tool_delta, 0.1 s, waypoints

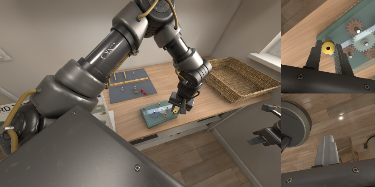R 472 431 105, 0 100 0, 99 0 17, 0. L 205 484 285, 0 100 0, -86 0 52, 24. Base. Head 33 49. Camera 1391, 0 75 66, 100 0 0

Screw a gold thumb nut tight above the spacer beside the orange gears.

R499501501 L501499500500500499510 B500500499
